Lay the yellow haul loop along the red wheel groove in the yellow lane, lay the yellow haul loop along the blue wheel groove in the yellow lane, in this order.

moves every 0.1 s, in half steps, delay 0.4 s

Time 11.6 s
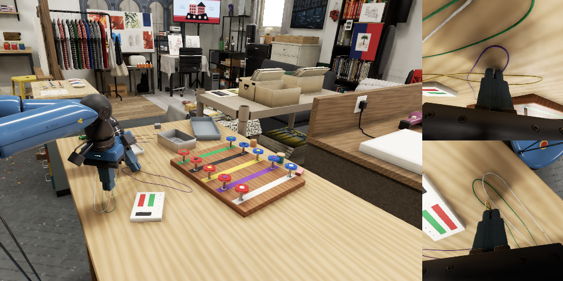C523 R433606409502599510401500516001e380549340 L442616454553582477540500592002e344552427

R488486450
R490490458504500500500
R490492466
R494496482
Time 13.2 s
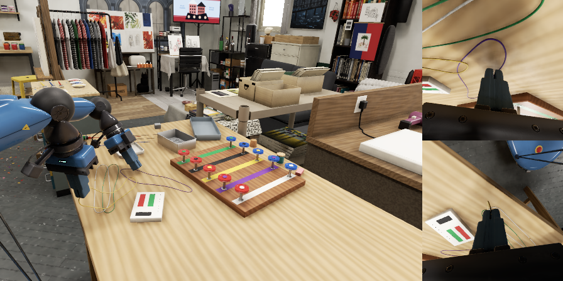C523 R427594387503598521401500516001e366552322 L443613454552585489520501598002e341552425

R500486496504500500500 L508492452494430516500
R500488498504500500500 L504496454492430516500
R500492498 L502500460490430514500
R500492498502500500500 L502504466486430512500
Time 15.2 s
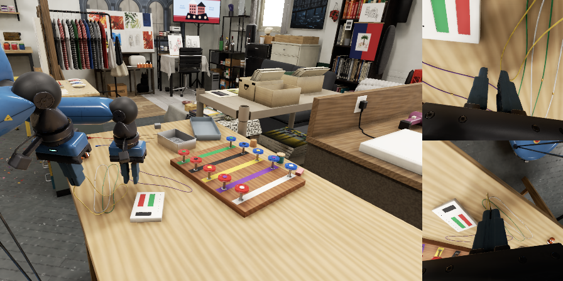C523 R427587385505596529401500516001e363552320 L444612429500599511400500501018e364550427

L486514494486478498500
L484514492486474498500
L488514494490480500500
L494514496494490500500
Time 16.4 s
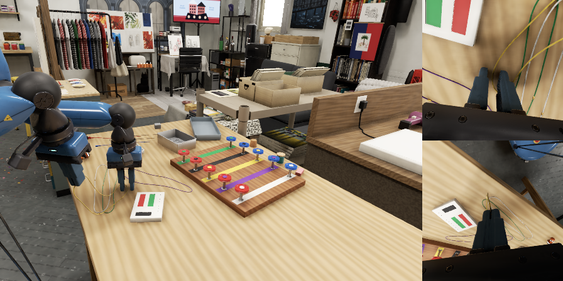C523 R426587385505596529401500516001e363552320 L441618428500600500402500481018e362550428

L500504500500500500490
hold
hold
hold
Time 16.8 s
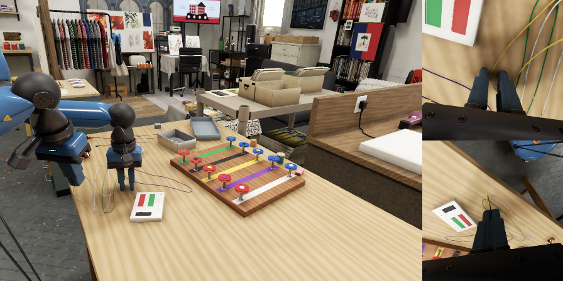C523 R426587385505596529401500516001e363552320 L441618428500600500402500481018e362550428

hold
hold
hold
hold
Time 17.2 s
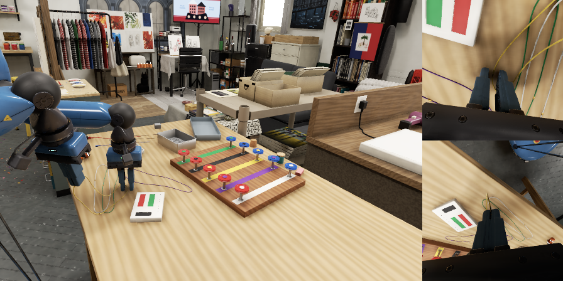C523 R426587385505596529401500516001e363552320 L441618428500600500402500481005e362550428

hold
L500504500500500500497
hold
hold
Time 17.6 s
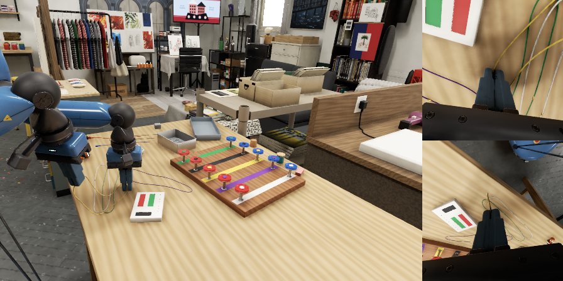C523 R426587385505596529401500516001e363552320 L441618428500600500402500481005e362550428

hold
hold
hold
hold
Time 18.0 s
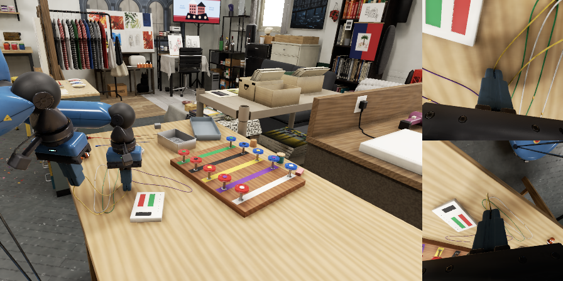C523 R426587385505596529401500516001e363552320 L441618428500600500402500481001e362550428

hold
hold
hold
hold
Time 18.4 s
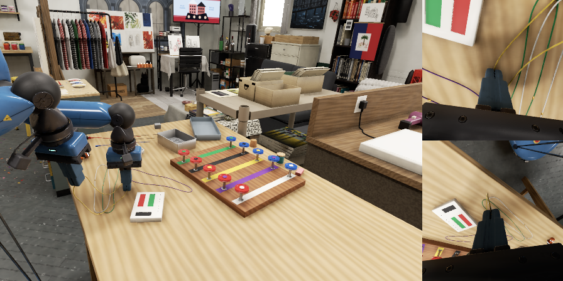C523 R426587385505596529401500516001e363552320 L441618428500600500402500481001e362550428

R500478500502496500500 L502482500500500498500
R500454502504490496500 L502458502500496494500
R500440508506476490500 L504438512500488486500
R500434518510460484500 L506432524502484478500
R506436530512454482500 L512430538502482476500
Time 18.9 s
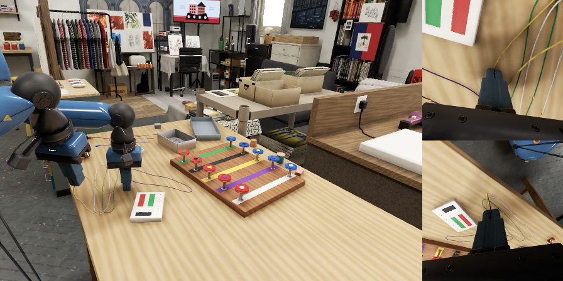C523 R426585385505595529401500515001e364552320 L441617428501600500402501481001e361550428

R512442542512454482500 L520430554500480476500
R516448552510458484500 L526434566500482478500
R520454558510464486500 L532438574502486480500
R522456560510470488500 L534438576502488482500
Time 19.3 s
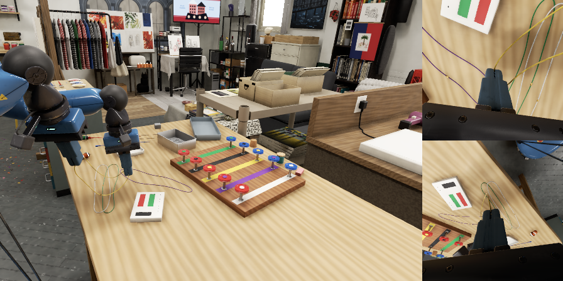C523 R427571389506593537401511489001e367552323 L443602433515599502405515471001e355551428

R522458560508474488500 L532440578502488484500
R522462562506476490500 L532442580502490488500
R522464564506480492500 L532442580500492488500
R524466564506484492500 L534444580500494490500
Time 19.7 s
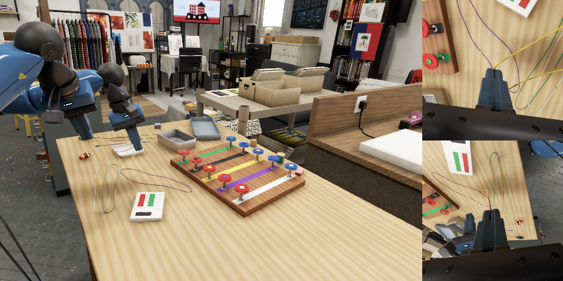C523 R431560401505589546410524464001e376550331 L449588448530595504413529460001e356551430

R526468564504486494500 L534446580502494492500
R526472568504486494500 L536448582502494492500
R526472568504488494500 L536448582500494492500
R524474568504488494500 L534448582500496492500
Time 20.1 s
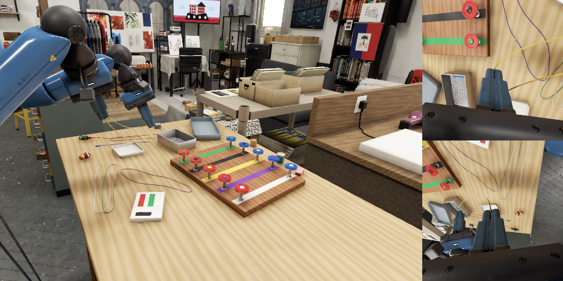C523 R436552415503586550419531451001e386547341 L457575466538592506419537455001e365549435

R526476570504488494500 L534448582502496492500
R526478570504488494500 L534450584502496494500
R526480572504488494500 L536452584500496494500
R528484572504490494500 L536454584500496492500
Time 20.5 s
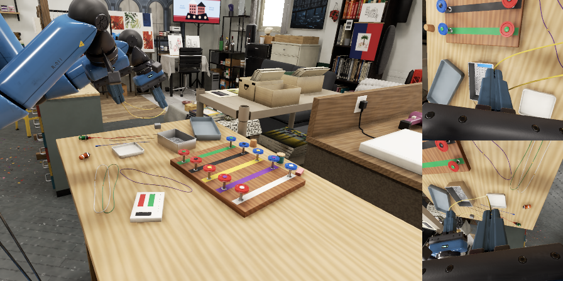C523 R442546430501585553425536444001e395541352 L465564484543590508423542452000e376545444

R530486574504490494500 L536456586500494492500
R530490576504488494500 L536458588500494492500
R530494576504488494500 L536460588502496492500
R528500574504488494500 L534466582502496492500
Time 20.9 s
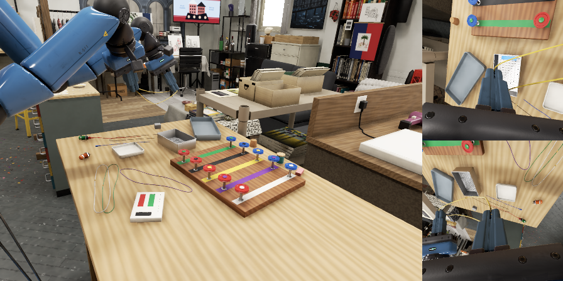C523 R448542447500584555432540438001e402533363 L473553503548587510427546450000e386537456

R524502566504490494500 L530474572502496492500
R518504546504492496500 L522484552500496494500
R512504526 L512490530
R506502510 L506494512
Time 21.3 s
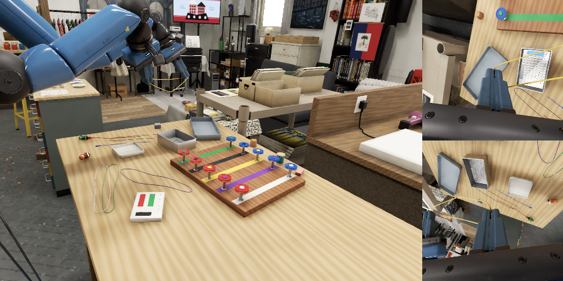C523 R455541464498582557440544433001e408522373 L481545522552585512431550447000e394526468

hold
R498500496500500498500
hold
hold
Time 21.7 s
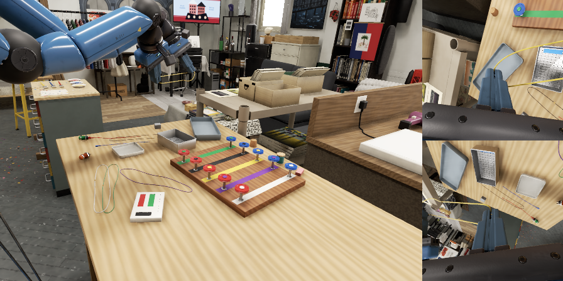C523 R457542471497581558444546432001e411516377 L484543531554583512433551446000e396521473

R500500500
hold
hold
hold
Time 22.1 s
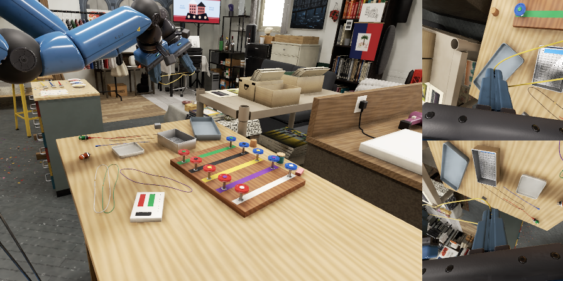C523 R457542471498581558444547432001e410516377 L484542530554583512433551446000e396521473

hold
hold
hold
hold
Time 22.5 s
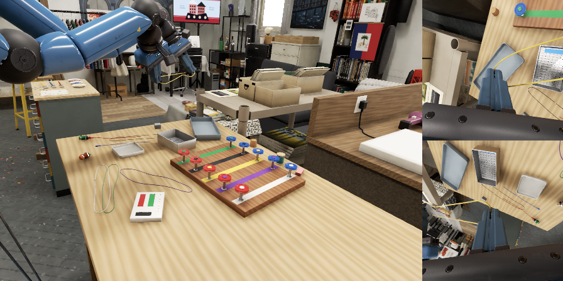C523 R457542471498581558444547432001e410516377 L484542530554583513433551446000e396521473

hold
hold
hold
hold
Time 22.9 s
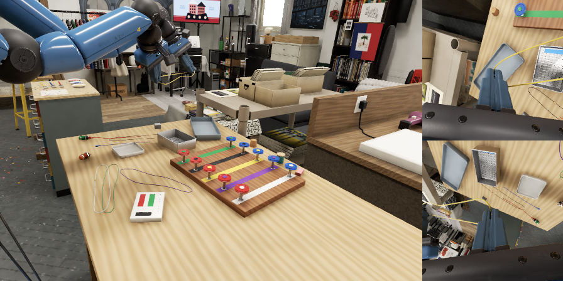C523 R457542471498581558444547432001e410516377 L484542530554583512433551446000e396521473

hold
hold
hold
hold
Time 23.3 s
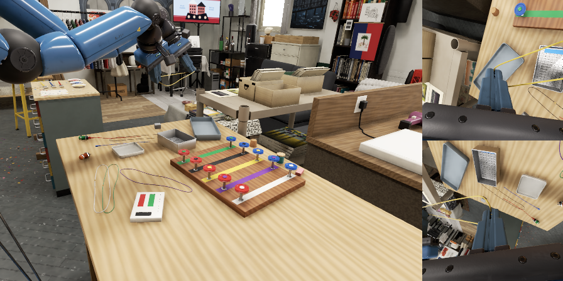C523 R457542471498581558444547432001e410516377 L484542530554583513433551446000e396521473

hold
hold
hold
hold
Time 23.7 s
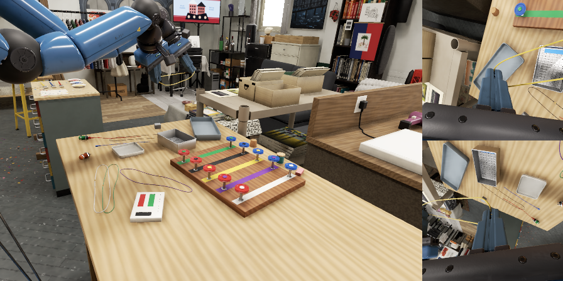C523 R457542471498581558444547432001e410516377 L484542530554583512433551446000e396521473

hold
hold
hold
hold
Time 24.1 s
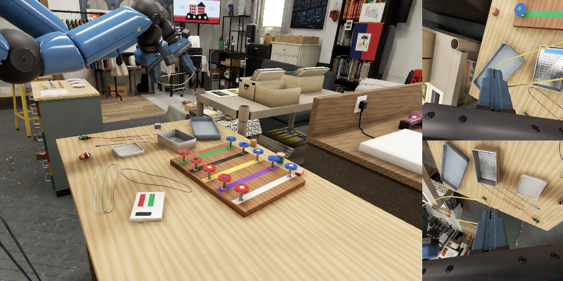C523 R457542471498581558444547432001e410516377 L484542530554583513433551446000e396521473

hold
hold
hold
hold
